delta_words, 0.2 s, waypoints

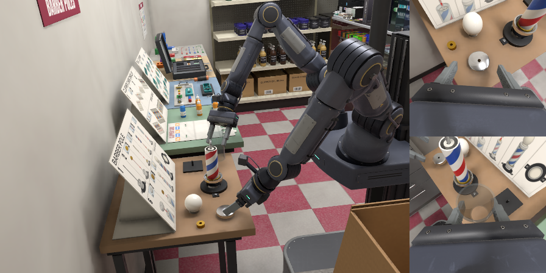R -3 588 1206, -34 72 -61, -87 0 49, 55. L 40 644 887, -60 72 35, 51 0 86, 86. Base. Camera 1504, -3 42 91, 100 8 0

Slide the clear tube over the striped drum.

R left 4 up 52 near 18 tipaway 0 close 9 L right 0
